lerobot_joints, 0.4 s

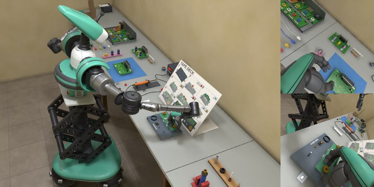R joints 92 74 -91 58 126 -100 -118, 435 -512 46, -1 1 -100, -22 98 1, 28, tips 15 25 124, 24 69 125, 6 68 125, -10 40 66, -21 40 59. L joints 138 128 -101 128 93 -83 80, 364 424 199, 33 -72 -61, -53 -67 51, 32, tips 15 -24 124, 24 -70 125, 6 -70 125, -10 -40 66, -21 -39 60. Torso joints 194. Base. Camera -210 -1427 1096, 34 73 -60, 91 -41 2
{"right_j1.pos": 92.2, "right_j2.pos": 74.0, "right_j3.pos": -91.0, "right_j4.pos": 57.9, "right_j5.pos": 125.5, "right_j6.pos": -99.8, "right_j7.pos": -118.5, "right_grip.pos": 30, "right_thumb_x.pos": 15.1, "right_thumb_y.pos": 25.0, "right_thumb_z.pos": 124.2, "right_index_x.pos": 24.2, "right_index_y.pos": 68.6, "right_index_z.pos": 124.8, "right_middle_x.pos": 6.2, "right_middle_y.pos": 68.2, "right_middle_z.pos": 124.8, "right_ring_x.pos": -9.8, "right_ring_y.pos": 39.9, "right_ring_z.pos": 65.9, "right_little_x.pos": -21.1, "right_little_y.pos": 39.5, "right_little_z.pos": 59.1, "left_j1.pos": 138.5, "left_j2.pos": 127.8, "left_j3.pos": -101.1, "left_j4.pos": 127.7, "left_j5.pos": 93.0, "left_j6.pos": -82.7, "left_j7.pos": 80.2, "left_grip.pos": 33, "left_thumb_x.pos": 14.6, "left_thumb_y.pos": -23.6, "left_thumb_z.pos": 124.0, "left_index_x.pos": 23.8, "left_index_y.pos": -70.4, "left_index_z.pos": 125.4, "left_middle_x.pos": 6.2, "left_middle_y.pos": -70.4, "left_middle_z.pos": 125.4, "left_ring_x.pos": -9.9, "left_ring_y.pos": -40.2, "left_ring_z.pos": 66.2, "left_little_x.pos": -21.1, "left_little_y.pos": -39.3, "left_little_z.pos": 59.6, "t1.pos": 193.6, "forward.pos": 0.0, "left.pos": 0.0, "turn_left.pos": 0.0}

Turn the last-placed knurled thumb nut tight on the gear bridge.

{"right_j1.pos": 92.2, "right_j2.pos": 73.9, "right_j3.pos": -91.0, "right_j4.pos": 58.1, "right_j5.pos": 125.2, "right_j6.pos": -99.9, "right_j7.pos": -118.6, "right_grip.pos": 24, "right_thumb_x.pos": 15.1, "right_thumb_y.pos": 29.0, "right_thumb_z.pos": 124.2, "right_index_x.pos": 24.2, "right_index_y.pos": 65.6, "right_index_z.pos": 124.8, "right_middle_x.pos": 6.2, "right_middle_y.pos": 64.2, "right_middle_z.pos": 124.8, "right_ring_x.pos": -9.8, "right_ring_y.pos": 39.8, "right_ring_z.pos": 65.9, "right_little_x.pos": -20.8, "right_little_y.pos": 39.6, "right_little_z.pos": 59.2, "left_j1.pos": 138.5, "left_j2.pos": 127.8, "left_j3.pos": -101.1, "left_j4.pos": 127.7, "left_j5.pos": 93.1, "left_j6.pos": -82.7, "left_j7.pos": 80.2, "left_grip.pos": 33, "left_thumb_x.pos": 14.8, "left_thumb_y.pos": -23.0, "left_thumb_z.pos": 123.9, "left_index_x.pos": 23.8, "left_index_y.pos": -70.7, "left_index_z.pos": 125.4, "left_middle_x.pos": 6.2, "left_middle_y.pos": -69.6, "left_middle_z.pos": 125.4, "left_ring_x.pos": -9.9, "left_ring_y.pos": -40.3, "left_ring_z.pos": 65.6, "left_little_x.pos": -21.5, "left_little_y.pos": -39.2, "left_little_z.pos": 59.1, "t1.pos": 193.6, "forward.pos": 0.0, "left.pos": -0.1, "turn_left.pos": 0.0}
